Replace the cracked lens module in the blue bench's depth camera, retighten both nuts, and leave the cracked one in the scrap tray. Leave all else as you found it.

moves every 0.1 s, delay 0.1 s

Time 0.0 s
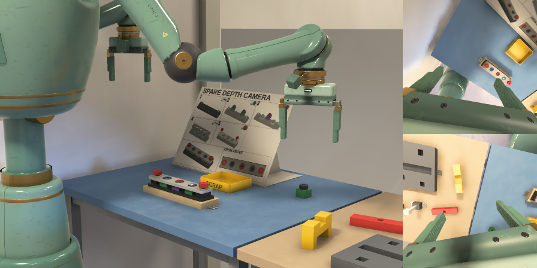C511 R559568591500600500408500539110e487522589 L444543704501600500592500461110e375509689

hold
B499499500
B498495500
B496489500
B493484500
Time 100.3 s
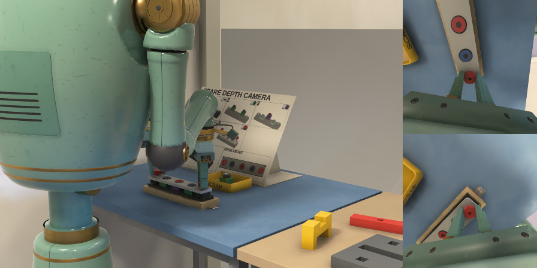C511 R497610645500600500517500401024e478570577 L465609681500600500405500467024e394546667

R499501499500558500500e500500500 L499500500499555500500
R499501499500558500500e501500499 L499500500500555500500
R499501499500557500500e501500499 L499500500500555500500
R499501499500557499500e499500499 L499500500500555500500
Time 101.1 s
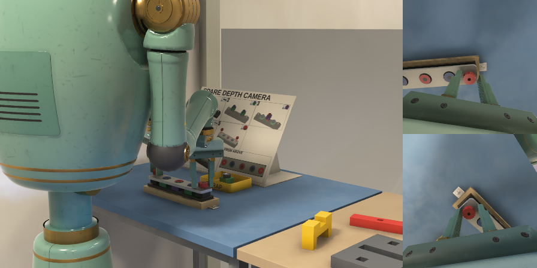C511 R496610645500600500402500481035e478571577 L464609681500600500459500591035e394543670

hold
hold
R500500500500477500500 L500500500500478500500
R500500500500454500500e531500494 L500499500500456500500
R501500500500443500500 L500499500501446500500
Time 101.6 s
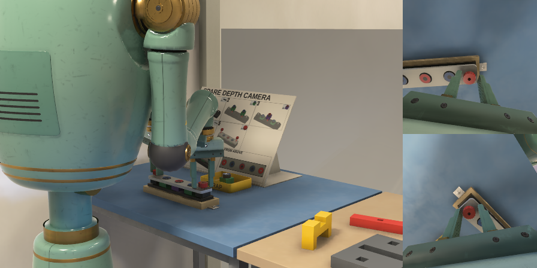C511 R496610645500600500404500471035e480571577 L465609681500600500449500586035e394543670

R501499500500442500500e539496495 L501499500501446500500
R500499501499442501500 L500500499500446500500
R500499500499443501500 L500500499500445500500
R500499500500443501500 L500500500501445501500
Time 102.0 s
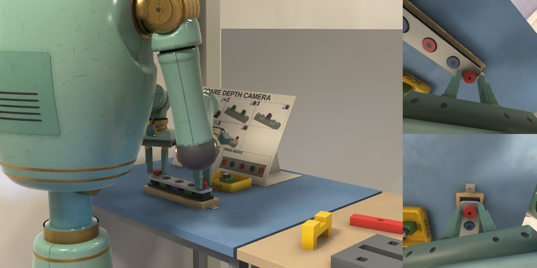C511 R497610645500600500457500410035e496569574 L465609681500600500403500526035e394545668

R500499500500443500500e513497499 L500500500501445501500
R500500499499443500500e502499500 L500500499500445500500
R499500500499443501500e501500500 L499500499500445500500
R500499500500443501500e501500500 L499499500500446500500
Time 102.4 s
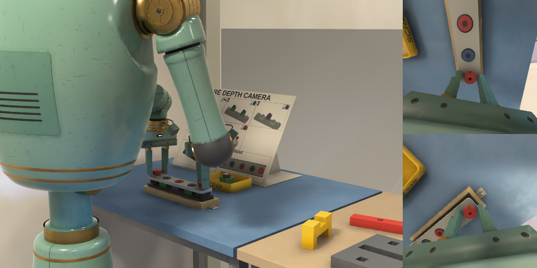C511 R497610645500600500537499407035e503568574 L465609681500600500414500449035e394547666

R500500500500443500500e500500499 L500500500500446501500
R500500500500443500500e499500500 L500500500500445501500
R500500500499443500500e499500500 L500499500501445501500
R500499500499443500500e500500500 L500499499501446500500
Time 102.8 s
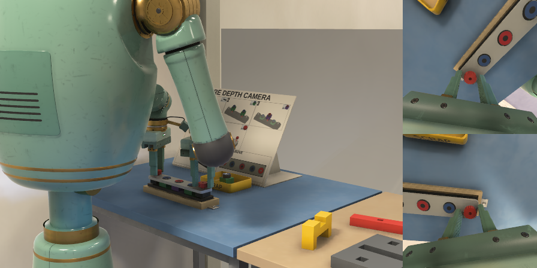C511 R497610645500600500593500464035e503567574 L465609681500600500476500403035e394548664

R500499500500442500500e499500499 L500500499501446500500
R500499499500442500500e500500499 L500500499500445500500
R499500499499443500500e500500500 L500500499500445501500
R499500500499443500500e500500500 L500499500500445501500
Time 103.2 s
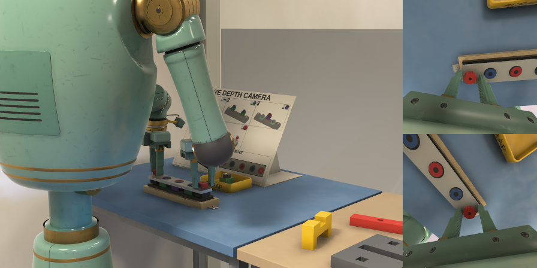C511 R497610645500600500590500544035e503567574 L465609681500600500552500414035e395551661

R500500500499443500500e500500500 L500500500500445500500
R500500500499442500500e499501500 L500500500501445500500
R500500500499442501500e500500500 L500500499501446500500
R500499500499443501500e509497500 L500499499501446500500
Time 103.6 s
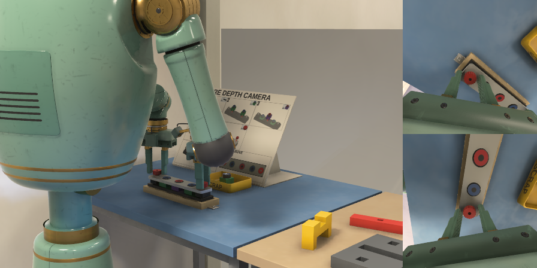C511 R497610645501600500528500596035e503567574 L465609681500600500597500477035e396553657

R500499500500447500500 L500500500500449501500
R500499500500466500500 L500500500500467500500
R500500500500487500500 L500500499500487500500
R500500500500498500500
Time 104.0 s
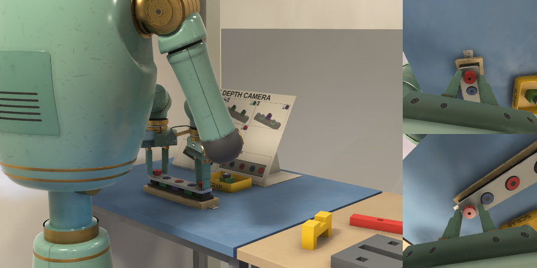C511 R497610645500600500459500591035e508566574 L465609681500600499591500542035e398555652

R499499500500500500465 L500499500500501500465
R500499500
hold
hold
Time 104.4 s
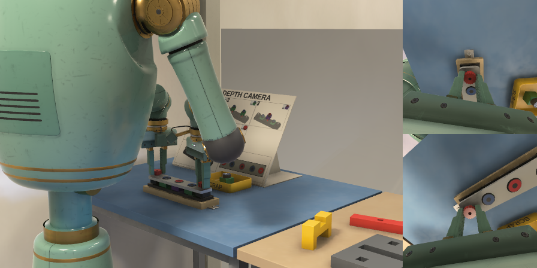C511 R497610645500600500458500591024e509565575 L465609681500600499590500543025e398555652

hold
hold
R499499500500523500500 L499499500500522500500
R499499500501546500500 L499499500500543500500
R499500499501557500500 L499499500500554500500
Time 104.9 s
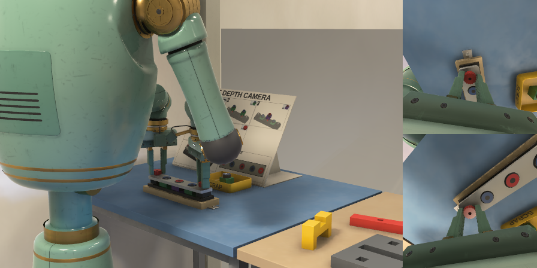C511 R497610645500600500477500597024e507566575 L465609681500600500597500524024e398555653

R499500499501558500500 L499499500500554499500
R499500499501558500500 L499500500500555500500e495493514
R499500500501558500500 L499500500499555500500
R499500500501558500500 L499500500499555500500
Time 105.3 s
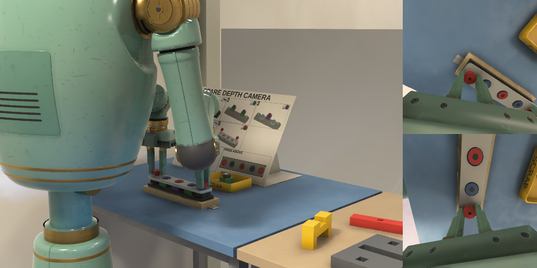C511 R497610645500600500556500583024e494570574 L465609681500600500586500448024e396553658

R499500499501558499500 L500500500499554500500
R499500499500557499500e466500506 L500500500499554499500
R499500499500557499500e482499504 L499500500499555499500
R499500499500558499500e496500500 L499500500499555500500
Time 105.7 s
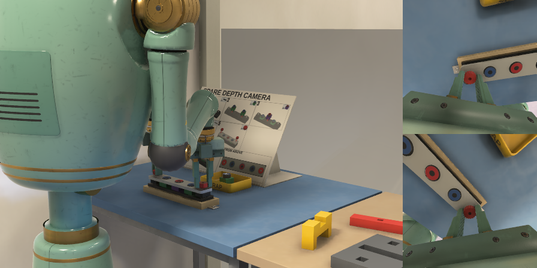C511 R497610645500600500599500515024e479570577 L465609681500600500524500403024e395550662

R499500499501558499500e500500499 L499500500499555500500
R499500499501557499500e500500499 L499500500499554500500
R499500499500557499500e500500499 L499499500499555500500
R499500499500558499500e502500500 L499499500499555500500
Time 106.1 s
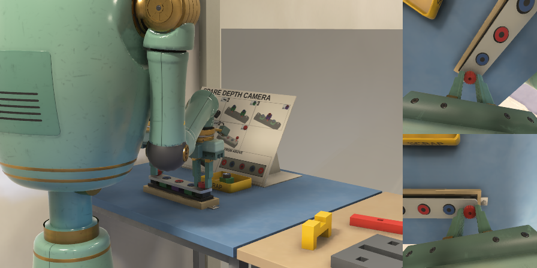C511 R497610645500600500578500437024e478570577 L465609681500600501448501415024e394548665

R499500499500558499500e501500500 L499499500499555500500
R499500499500557499500e500500500 L499499500499554500500
R499500499500557500500e500500500 L499499500500554500500
R499500499500557500500e502500500 L499499500500555500500
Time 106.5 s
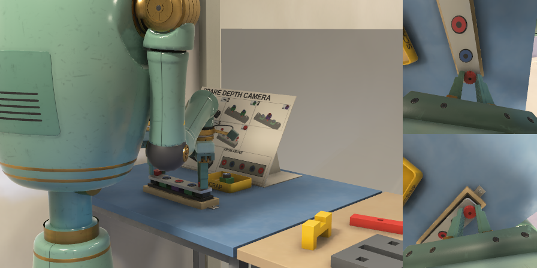C511 R497610645500600500516500401024e477570577 L465609681500600500406500467024e394546667

R499500499500557500500e501500500 L499499500500555500500
R499500499500558500500e500500500 L499499500500555500500
R499500499500558500500e500500500 L499499500500555500500
R499500499500557500500e502500499 L499500500499555500500
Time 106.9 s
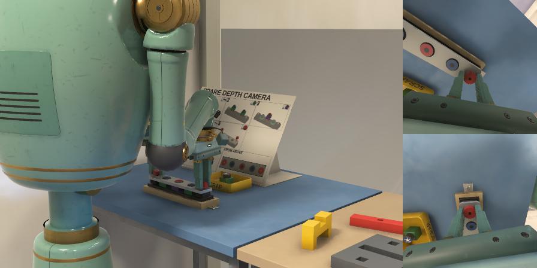C511 R497610645500600500430500428024e477570577 L465609681500600501415500553024e394544669

R499500499500553500511e501500500 L499500500499551500510
R499500499500535500500 L499500500499533500500
Re500500500 L500499500
L500499500500502500500
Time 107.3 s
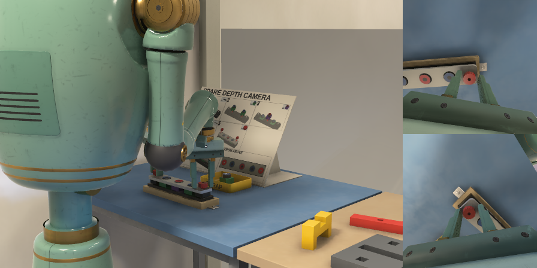C511 R496610645499600500402500482035e477570577 L464610681500600500459500591034e394543670

hold
hold
hold
R500500500500477500500 L500499500500478500500
R501500500499454500500e532501494 L500499500500456500500
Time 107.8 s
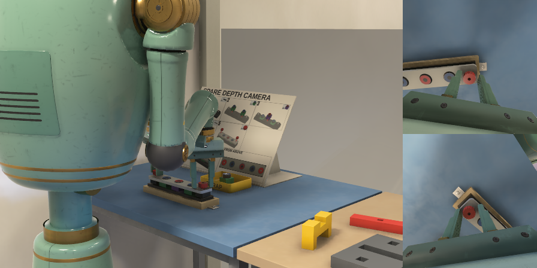C511 R496610645499600500402500481035e477570577 L465610681500600500459500591034e394542670

R501499500499444500500 L500500499501446500500
R501499500500443500500e539497495 L500500499501445500500
R500499500500443501500 L500499500500445500500
R500500500500443501500e536493498 L500500500500445500500
